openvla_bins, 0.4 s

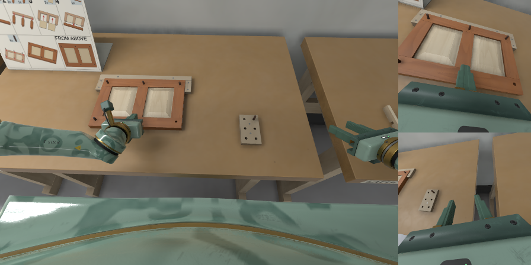R 406 -14 533, -20 -43 88, 97 -21 12, 46. L -231 -54 666, 2 -43 90, 100 3 -1, 0. Base. Camera 1471, 0 -47 -88

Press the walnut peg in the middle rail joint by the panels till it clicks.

128 128 128 128 128 128 106 128 119 116 128 128 128 0 128 128 128
